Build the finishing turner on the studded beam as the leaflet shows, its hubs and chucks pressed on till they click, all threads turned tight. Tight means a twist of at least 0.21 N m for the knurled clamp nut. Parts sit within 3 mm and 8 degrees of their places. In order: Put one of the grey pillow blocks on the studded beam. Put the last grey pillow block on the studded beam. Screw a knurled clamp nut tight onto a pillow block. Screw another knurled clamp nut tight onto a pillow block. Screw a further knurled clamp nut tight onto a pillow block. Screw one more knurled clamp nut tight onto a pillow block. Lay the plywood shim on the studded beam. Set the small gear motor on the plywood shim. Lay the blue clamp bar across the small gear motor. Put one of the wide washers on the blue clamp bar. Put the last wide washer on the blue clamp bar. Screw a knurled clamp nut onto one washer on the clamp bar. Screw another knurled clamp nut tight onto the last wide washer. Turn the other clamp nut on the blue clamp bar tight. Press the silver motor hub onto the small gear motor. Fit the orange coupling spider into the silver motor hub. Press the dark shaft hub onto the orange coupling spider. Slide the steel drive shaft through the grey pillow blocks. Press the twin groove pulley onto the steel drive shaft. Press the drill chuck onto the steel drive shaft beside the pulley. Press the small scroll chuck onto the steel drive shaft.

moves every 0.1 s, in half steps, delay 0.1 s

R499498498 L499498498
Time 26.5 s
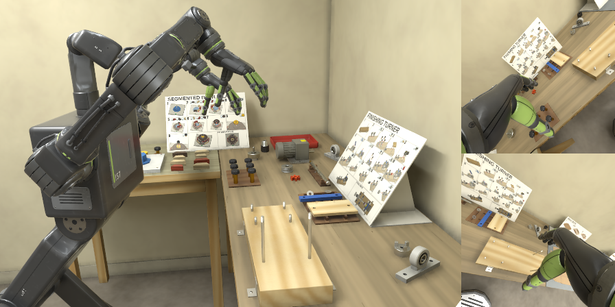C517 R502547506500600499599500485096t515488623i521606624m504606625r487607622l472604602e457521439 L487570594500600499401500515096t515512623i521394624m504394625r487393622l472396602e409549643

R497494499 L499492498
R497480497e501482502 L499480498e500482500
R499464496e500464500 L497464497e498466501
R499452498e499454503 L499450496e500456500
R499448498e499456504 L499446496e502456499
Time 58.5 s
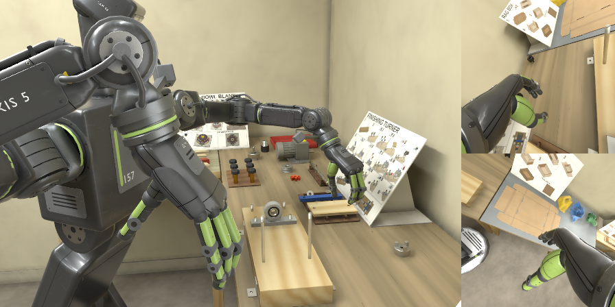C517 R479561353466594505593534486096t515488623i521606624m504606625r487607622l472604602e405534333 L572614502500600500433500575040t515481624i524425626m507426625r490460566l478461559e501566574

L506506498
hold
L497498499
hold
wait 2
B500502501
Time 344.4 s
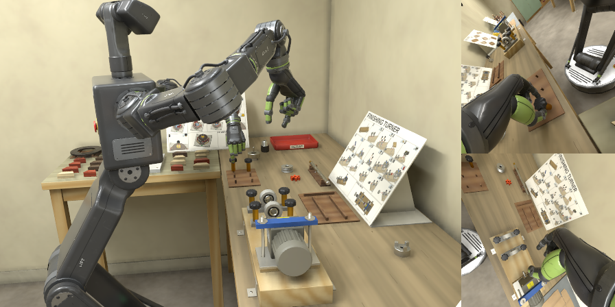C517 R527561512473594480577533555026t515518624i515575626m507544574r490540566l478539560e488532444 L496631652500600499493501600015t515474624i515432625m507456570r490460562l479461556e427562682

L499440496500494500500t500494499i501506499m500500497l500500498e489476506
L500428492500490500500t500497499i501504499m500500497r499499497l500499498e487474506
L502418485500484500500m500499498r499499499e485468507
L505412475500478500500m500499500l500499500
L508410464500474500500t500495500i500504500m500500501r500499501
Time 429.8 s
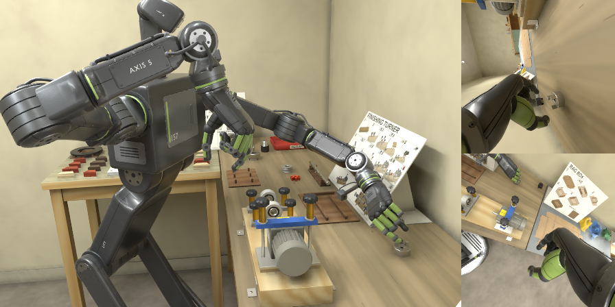C517 R492561434467594505593533485026t515518624i515575626m507544574r490540566l478539560e416532414 L604633484565563457554502584036t515489624i515418625m506456574r490460566l479461560e545584583

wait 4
L499504503
L499512503
L499524503
L498534501
L499538503
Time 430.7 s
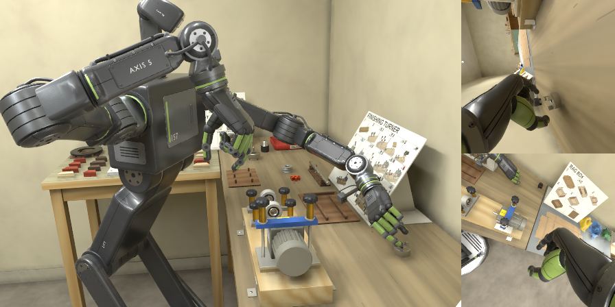C517 R492561434467594505593533485026t515518624i515575626m507544574r490540566l478539560e416532414 L604636484565563457554502584036t515489624i515418625m506456574r490460566l479461560e544586582

L499532503
L499522503
L499510503
hold
hold
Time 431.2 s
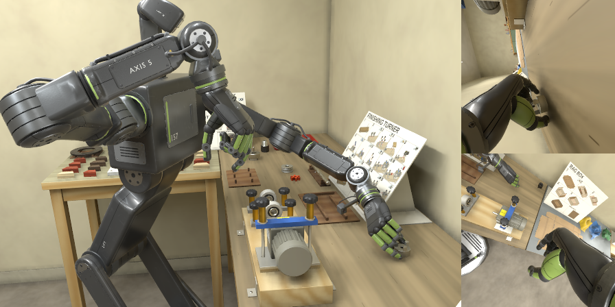C517 R492561434467594505593533485026t515518624i515575626m507544574r490540566l478539560e416532414 L604644484565563457554502584036t515489624i515418625m506456574r490460566l479461560e541591578

L499498503t500493500i500506500
Lt500487500i500512500
Lt500488500i500512500
Lt500490500i500511500
Lt500499500i500504499
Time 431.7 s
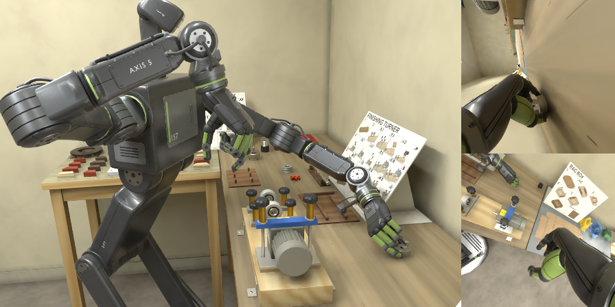C517 R492561434467594505593533485026t515518624i515575626m507544574r490540566l478539560e416532414 L604645484565563457554502584022t515479624i515427626m506456574r490460566l479461560e541592578

Lt501492498i501511497m500500498r500499498l500500498
Lt501484496i502518495m500500497r500500497l501500497
Lt502480495i502518495m500500497r500500497
L499496503t502478495i502519495m500500497r500500497l501499497
L499490503m500500497r500500497
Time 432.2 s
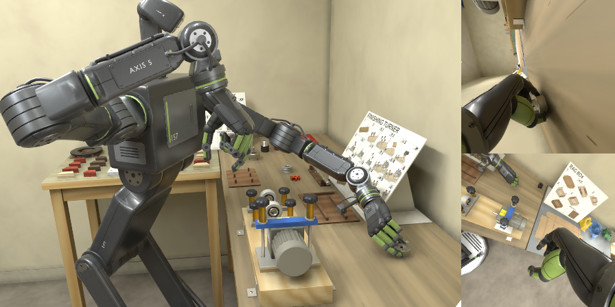C517 R492561434467594505593533485026t515518624i515575626m507544574r490540566l478539560e416532414 L604645484565563457554502584021t515479624i515430625m506456571r490460563l479461557e541592578

L497480503t502479495i503520495m500500497r500500497l500500498e508484506
L494468502501496502500m500500497r500500497l500500498e517470514
L492456500502492506500
L485456500506484511500m500500497r500499497l500499498
L479460498508478512500
